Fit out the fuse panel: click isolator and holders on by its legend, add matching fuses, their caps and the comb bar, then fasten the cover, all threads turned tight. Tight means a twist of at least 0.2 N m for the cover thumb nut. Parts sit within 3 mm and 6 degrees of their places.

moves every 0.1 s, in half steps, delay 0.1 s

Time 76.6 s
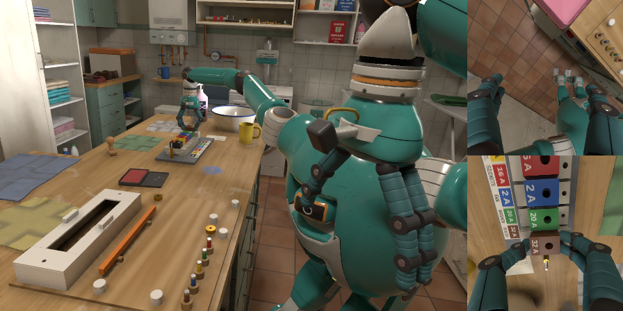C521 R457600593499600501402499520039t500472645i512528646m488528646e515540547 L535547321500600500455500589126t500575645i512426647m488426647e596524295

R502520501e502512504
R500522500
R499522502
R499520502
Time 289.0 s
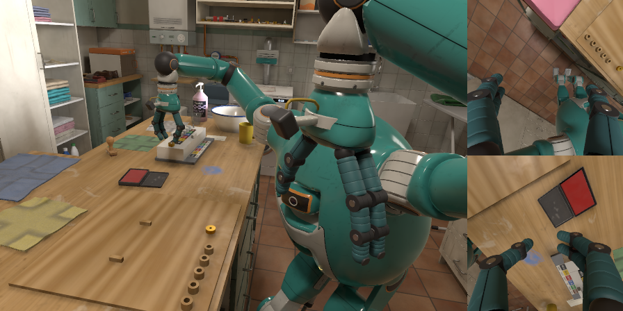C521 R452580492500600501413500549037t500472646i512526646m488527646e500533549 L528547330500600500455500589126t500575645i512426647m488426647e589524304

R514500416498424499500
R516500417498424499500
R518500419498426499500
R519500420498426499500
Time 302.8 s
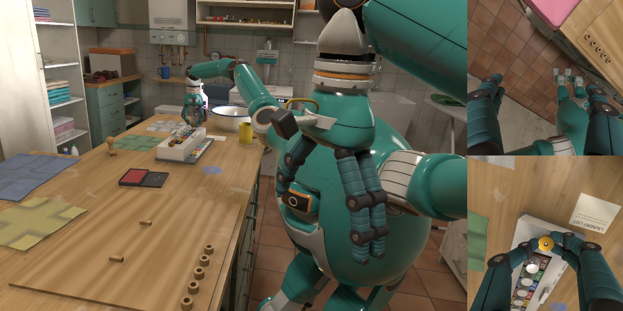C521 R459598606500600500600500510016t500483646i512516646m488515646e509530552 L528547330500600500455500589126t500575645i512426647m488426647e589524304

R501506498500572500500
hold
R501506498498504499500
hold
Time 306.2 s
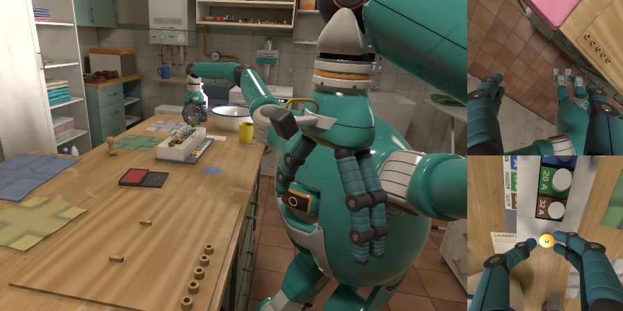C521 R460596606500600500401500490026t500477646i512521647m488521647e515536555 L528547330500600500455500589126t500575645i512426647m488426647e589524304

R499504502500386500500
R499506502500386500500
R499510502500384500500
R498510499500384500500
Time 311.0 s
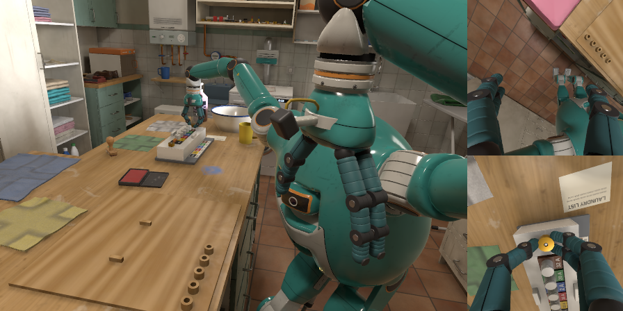C521 R459599606499600501595501468016t500483645i512516646m488515646e508530551 L528547330500600500455500589126t500575645i512426647m488426647e589524304

hold
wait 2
R501502498500494500500t500508498i500494498m500494498
R500500497498480499500t500503499i500497499m500498499
R501496496498444499500t500499500i500501500m500501500
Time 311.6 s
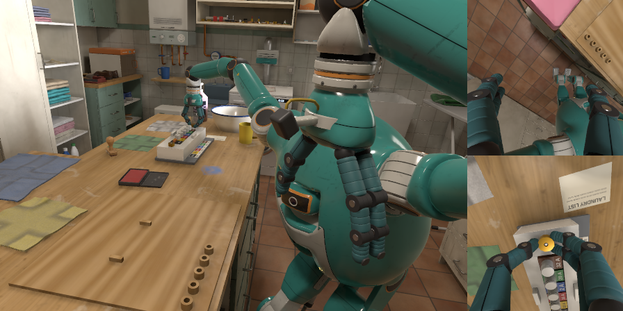C521 R459599606499600501595501469016t500482645i512516646m488515646e508530551 L528547330500600500455500589126t500575645i512426647m488426647e589524304

R501490496498406499500t500499500i500502500m500502500
R501486498499388502500t500497500i500503500m500504500
R501486498499386502500
R501492498500384500500
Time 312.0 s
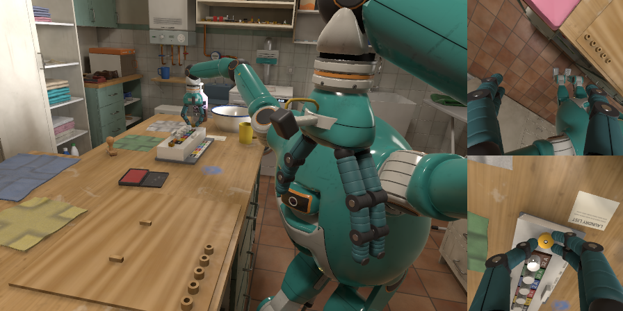C521 R459597605500600500596500528021t500480646i512519646m488517646e509530552 L528547330500600500455500589126t500575645i512426647m488426647e589524304

R500498500500384500500i500501500m500502500
R500500500499386502500i500501500
R503498500499386502500
R503498500500384500500i500501500
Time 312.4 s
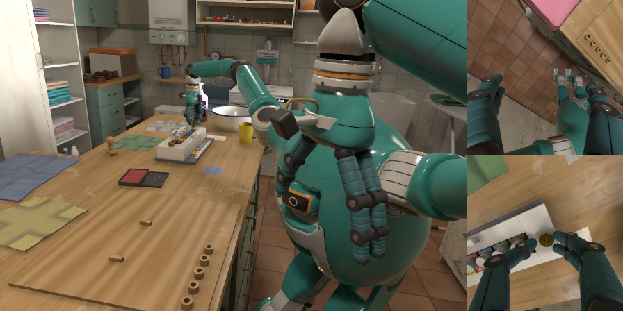C521 R459596605500600500543500590025t500478645i512520646m488520646e511532553 L528547330500600500455500589126t500575645i512426647m488426647e589524304

R502500501500384500500
R500500500500384500500
R502500501500384500500
R502500501500386500500
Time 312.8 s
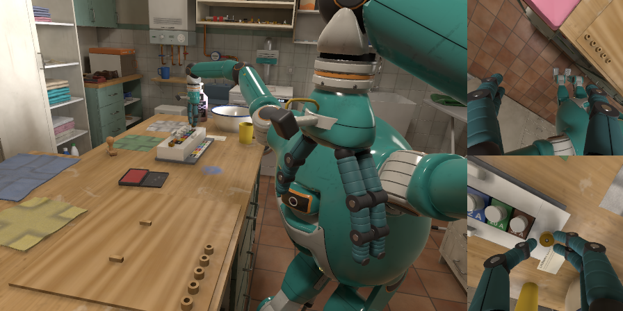C521 R459596605500600500460500592025t500478645i512521647m488520646e513533554 L528547330500600500455500589126t500575645i512426647m488426647e589524304

R500500503500386500500
R500500503498384499500
R500498503498384499500
R500500500500386500500
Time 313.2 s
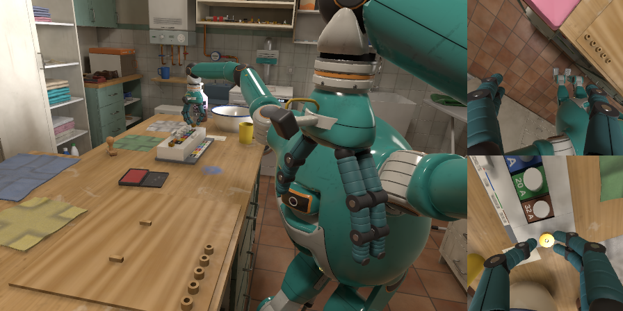C521 R460596606500600500405500530025t500478645i512521647m488520646e514535555 L528547330500600500455500589126t500575645i512426647m488426647e589524304

R500500500500386500500
R499502502500384500500
R498504503500384500500
R499508502500384500500
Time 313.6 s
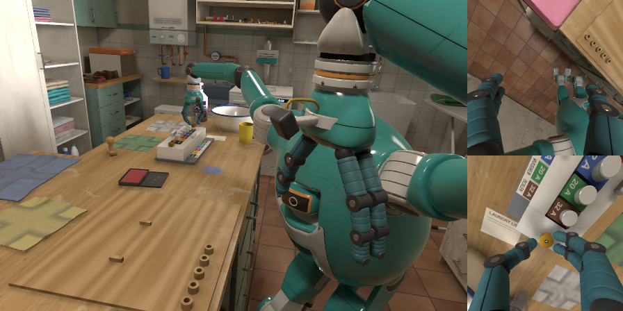C521 R460596606500600500414500448025t500478645i512521647m488520646e515537556 L528547330500600500455500589126t500575645i512426647m488426647e589524304

R499510502500386500500
R497510500498386499500
R497508500498384499500
R498506499500384500500
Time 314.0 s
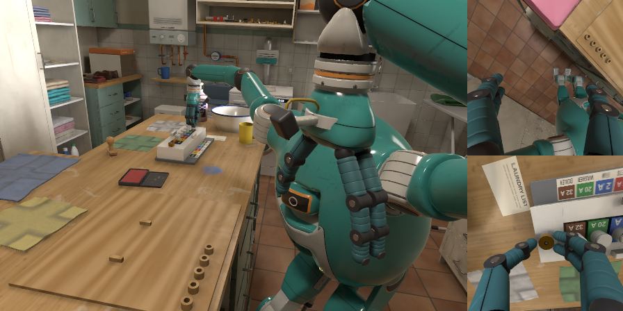C521 R459598606500600500482500402025t500478645i512521647m488520646e515539557 L528547330500600500455500589126t500575645i512426647m488426647e589524304

R500504497500392500500m500502501
R500500500500432500500m500502501
R500500500500474500500
hold
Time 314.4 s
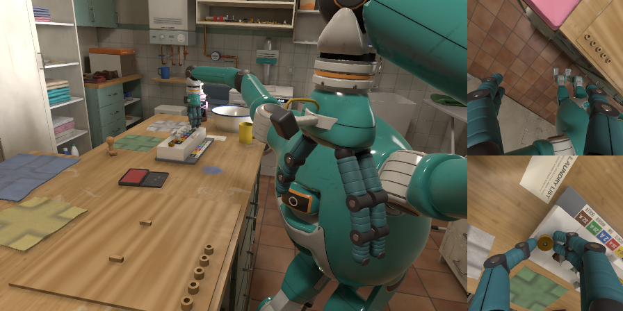C521 R459599606500600500551500414025t500478645i512521647m488521646e515541557 L528547330500600500455500589126t500575645i512426647m488426647e589524304

hold
R499498502500504500500t500504500i500496500m500496500
R499500502500508500500t500505500i500495500m500495500
R500500500500510500500t500505500i500495500m500495500
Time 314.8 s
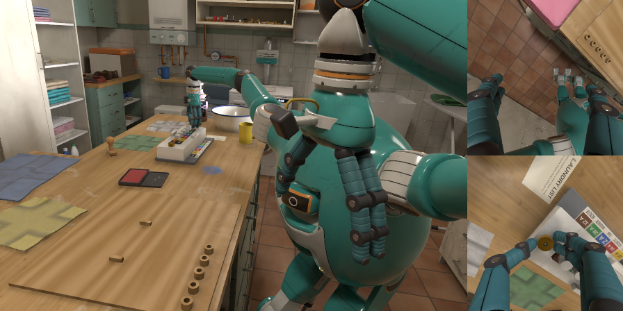C521 R459599606500600500552500415024t500479645i512520647m488520647e515541557 L528547330500600500455500589126t500575645i512426647m488426647e589524304

R500500500500512500500t500499500i500495500m500495500
R500500500500524500500t500499500i500501500m500495500
R500500500500540500500t500504499i500498499m500498499
R500500500500570500500t500509497i500496498m500496498
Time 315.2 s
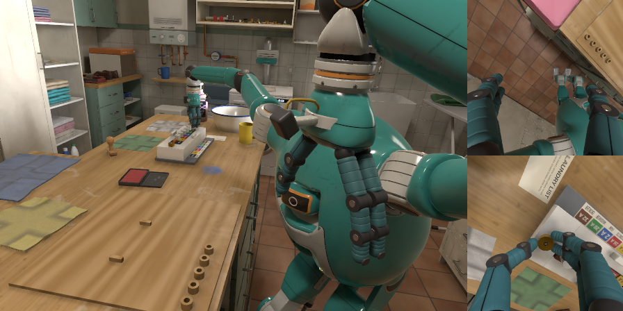C521 R459599606500600500542500409019t500480646i512517647m488516647e515541557 L528547330500600500455500589126t500575645i512426647m488426647e589524304

R502502501500596500500t500511496i500493497m500495497
R503502500500608500500t500508497i500495498m500495498
R503500500500612500500
R501500498500612500500t500508497i500494498m500494498
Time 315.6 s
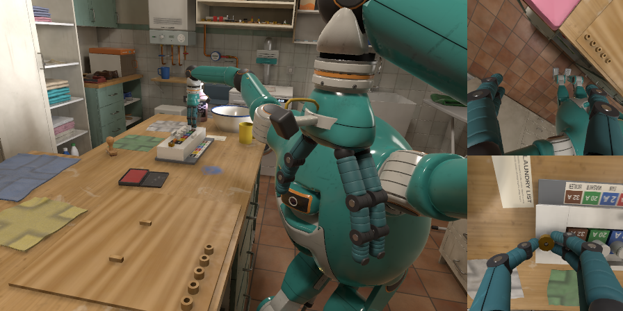C521 R459599606500600500480500402017t500482645i512517646m488516646e515540557 L528547330500600500455500589126t500575645i512426647m488426647e589524304

R501500498501612498500t500509497i500493498
R501500498501612498500t500510497m500493498
R501500498500612500500
R501500498502612501500
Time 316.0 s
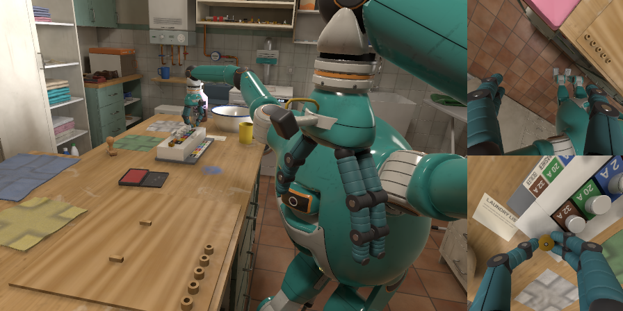C521 R459599606501600500414500448017t500483645i512517646m488516646e514538556 L528547330500600500455500589126t500575645i512426647m488426647e589524304

R501502498500612500500
R500502497500612500500m500492497
R500502497501612498500
R500502497501612498500
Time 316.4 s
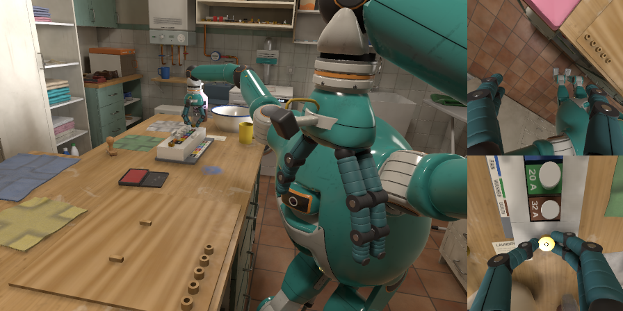C521 R460599606500600500404500528016t500483645i512517646m488516647e514536555 L528547330500600500455500589126t500575645i512426647m488426647e589524304

R500502497500612500500
R500502497500612500500
R498502499500612500500
R498502499500612500500
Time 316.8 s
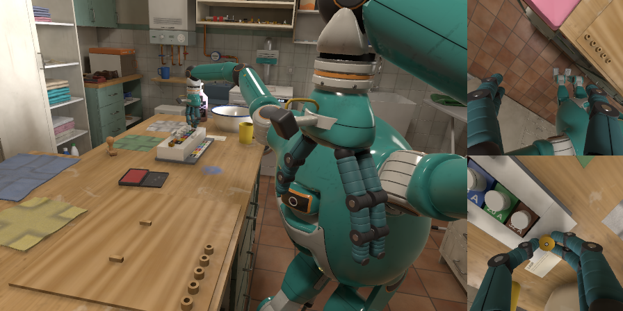C521 R459599605500600500455500589016t500483645i512517646m488516646e513534555 L528547330500600500455500589126t500575645i512426647m488426647e589524304

R500502500500612500500
R500502500500612500500
R500502500501612498500
R500504500501612498500
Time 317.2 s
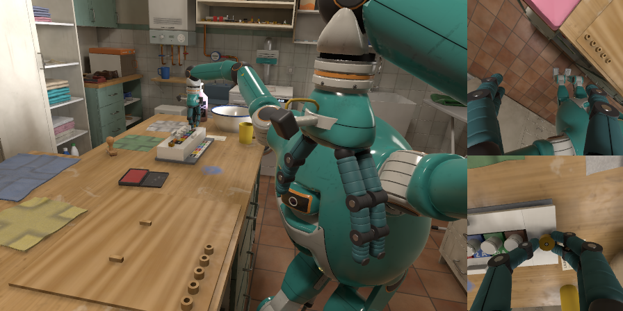C521 R459599605500600500536501593016t500483645i512517646m488516646e512533554 L528547330500600500455500589126t500575645i512426647m488426647e589524304

R500504500500612500500
R500504500500610500500
R500504500500610500500
R500504500498612499500
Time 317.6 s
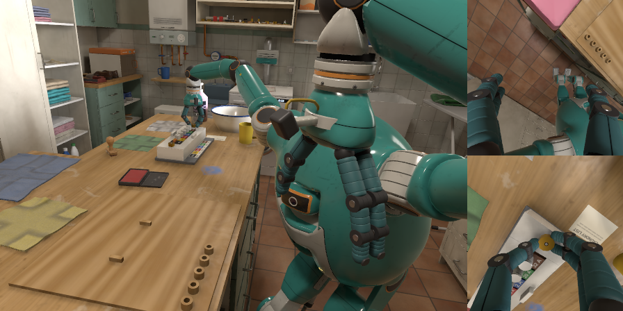C521 R459599606499600500593501538016t500483645i512517646m488516646e510531552 L528547330500600500455500589126t500575645i512426647m488426647e589524304

R500504500498604499500
R501504498501566498500
R501504498501524498500
R501504498498504499500
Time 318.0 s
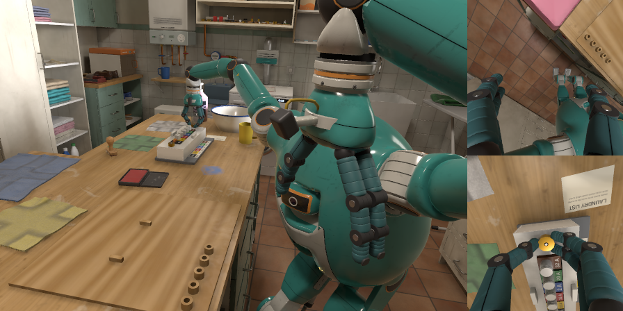C521 R459599606500600500595501470016t500483645i512517646m488516646e508530551 L528547330500600500455500589126t500575645i512426647m488426647e589524304

hold
hold
R500500500500500500500
hold
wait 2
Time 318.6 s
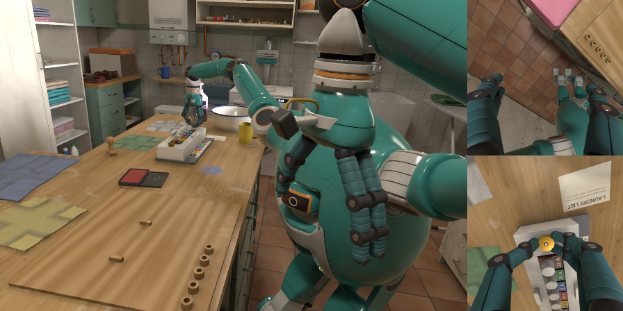C521 R459599606500600500595500468016t500483646i512517646m488515646e508530551 L528547330500600500455500589126t500575645i512426647m488426647e589524304

R501502498500494500500t500508497m500494498
R501502498500480500500t500504499i500497499m500498499
R500496497500442500500t500499500i500501500m500501500
R500490497498406499500t500498500i500502500m500502500
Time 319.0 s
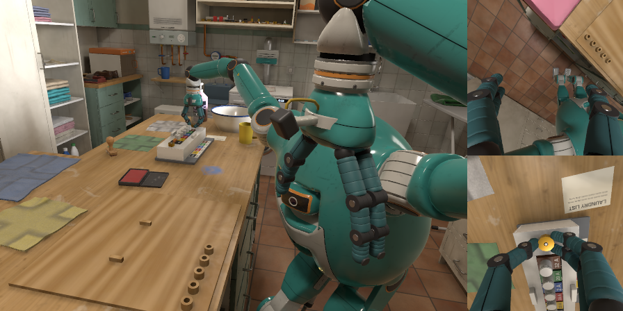C521 R459599606500600500598500479017t500482646i512517646m488516646e508530551 L528547330500600500455500589126t500575645i512426647m488426647e589524304

R501486498500390500500t500497500i500503500m500504500
R501488498499386502500t500497500i500503500
R501492498499384502500i500502500
R500496500500384500500m500502500
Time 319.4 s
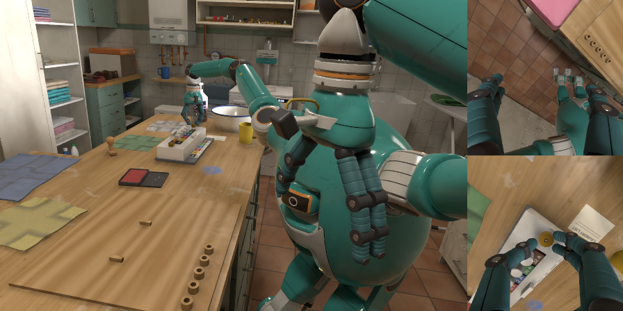C521 R459597605500600500583501556024t500479646i512520647m488519646e510531552 L528547330500600500455500589126t500575645i512426647m488426647e589524304

R503498500500384500500
R503500500500384500500
R503500500500386500500
R500500500500386500500
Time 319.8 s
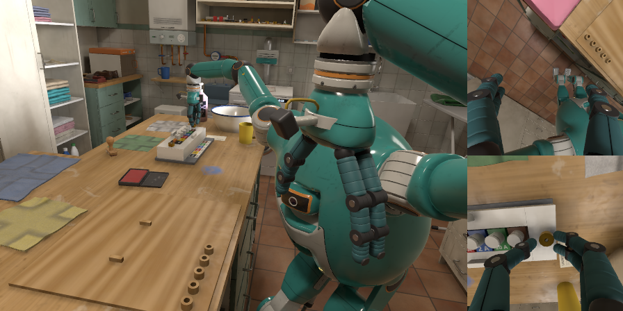C521 R459596605500600500512500599026t500478646i512521647m488521646e512532553 L528547330500600500455500589126t500575645i512426647m488426647e589524304

R502500501498384499500
R502500501498384499500
R500500503500384500500
R502500501500384500500
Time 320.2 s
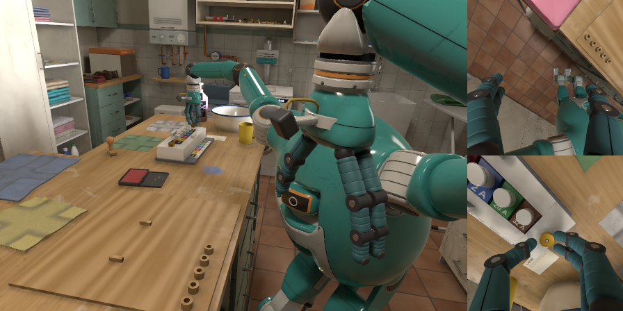C521 R459596605500600500433500574026t500478646i512521647m488521646e513534554 L528547330500600500455500589126t500575645i512426647m488426647e589524304

R502500501500386500500
R500498503499386502500
R500498503498384499500
R499500502498384499500
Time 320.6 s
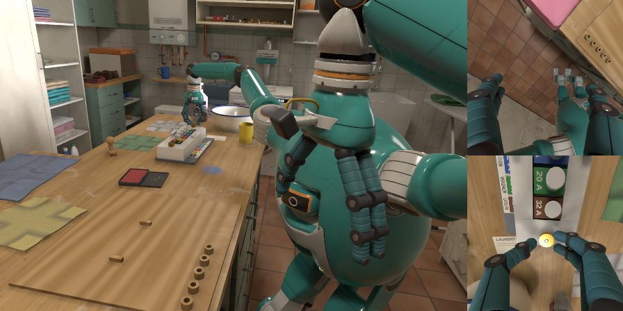C521 R460596606500600500400500499026t500478646i512521647m488521646e515536555 L528547330500600500455500589126t500575645i512426647m488426647e589524304

R497502500500384500500
R499504502500386500500
R499508502500386500500
R499510502500384500500
